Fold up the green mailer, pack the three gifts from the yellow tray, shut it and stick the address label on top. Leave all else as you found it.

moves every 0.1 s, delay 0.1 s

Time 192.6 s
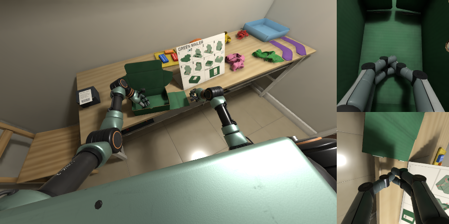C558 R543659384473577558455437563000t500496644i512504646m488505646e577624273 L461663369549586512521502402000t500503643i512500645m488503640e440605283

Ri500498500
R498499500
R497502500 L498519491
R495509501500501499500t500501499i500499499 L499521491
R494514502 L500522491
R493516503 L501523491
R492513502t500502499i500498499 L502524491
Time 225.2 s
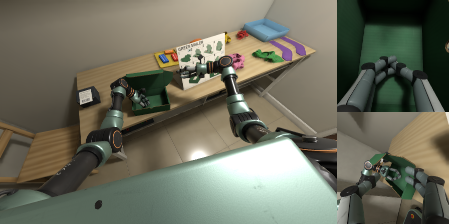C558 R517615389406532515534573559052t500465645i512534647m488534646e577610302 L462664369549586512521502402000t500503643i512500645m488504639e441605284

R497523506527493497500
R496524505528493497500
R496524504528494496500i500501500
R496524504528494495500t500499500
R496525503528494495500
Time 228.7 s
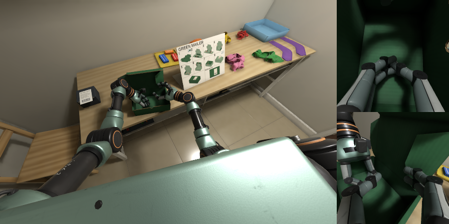C558 R485639379420524555549475583049t500466645i512532647m488534647e552629270 L462664369549586512521502402000t500503643i512500645m488504639e441605284

R544497496494485502500m500499500
R540490487496488502500i500501500
R529486476499494500500t500504500i500495500m500496500
R507494480502491491500t500505500m500495500
R489505495505485483500i500495500m500495500
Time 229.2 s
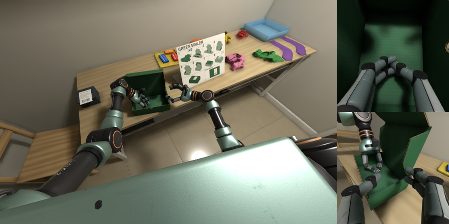C558 R503635370412527539534480592047t500468645i512531647m488532647e572626271 L461664369549587512521502402000t500503643i512500645m488504639e441605284

R480511504506481479500t500505500i500495500m500495500
R479512504506480478500t500505500i500495500m500495500
R480512502507480477500t500505500i500495500m500495500
R480512501507481478500t500505500i500495500m500495500
R479511502507481478500t500505500i500495500m500495500
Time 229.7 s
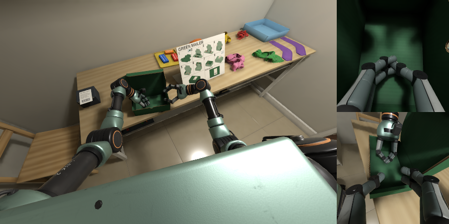C558 R494641369419557515491463592032t500475645i512524647m488524647e556623286 L462664369549586512521502402000t500503643i512500645m488504639e441605284

R479511502506480477500t500505500i500495500m500495500
R479512502506481477500t500504500i500495500m500495500
R479513501506482479500t500504500i500495500m500495500
R482519500504489487500t500504500i500495500m500495500
R484525501t500504500i500495500m500495500
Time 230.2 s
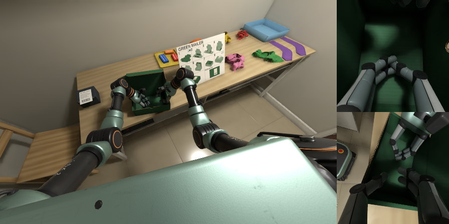C558 R483649369444583499446465577018t500482645i512517647m488517647e536616295 L462664369549586512521502402000t500503643i512500645m488504639e441605284

R486529501500500499500t500504500i500495500m500495500
R486529501t500504500i500495500m500495500
R491524501t500504500i500494500m500495500
R496519501t500504500i500494500m500495500
R500516501t500504500i500494500m500494500
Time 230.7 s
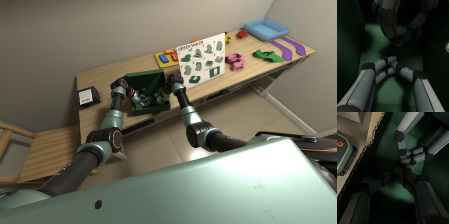C558 R477662369446584499445466576006t500487645i512510647m488511647e533615294 L462664369549586512521502402000t500503643i512500645m488504639e441605284

R501519500500500499500t500502502m500495500
R501519500t500502502
Rt500498501i500498499m500499500
Rt500506497i500492496m500492498
Rt500514491i500485492m500485494
